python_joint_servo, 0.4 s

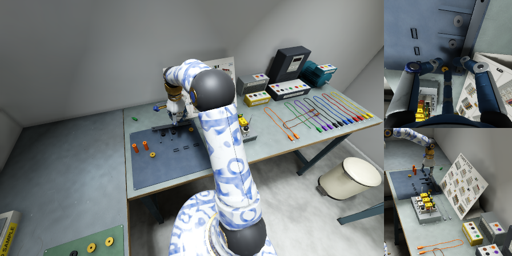R joints -9 35 2 84 -1 61 29, 574 97 102, -1 1 -100, 95 -30 -1, 24, tips 0 -20 146, 18 10 146, -18 10 147. Torso joints 522. Base. Camera 16 136 690, 64 -13 -76, -20 -98 0
arm.servo_j([-0.155, 0.619, 0.042, 1.470, -0.018, 1.056, 0.505])
arm.gripper.move(0.024)
arm.move_thumb(0.000, -0.020, 0.146)
arm.move_index(0.018, 0.010, 0.146)
arm.move_middle(-0.018, 0.010, 0.147)
torso.move(0.522)
base.move(0.000, 0.000, 0.000)

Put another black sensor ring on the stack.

arm.servo_j([-0.202, 0.717, 0.035, 1.465, -0.015, 0.955, 0.581])
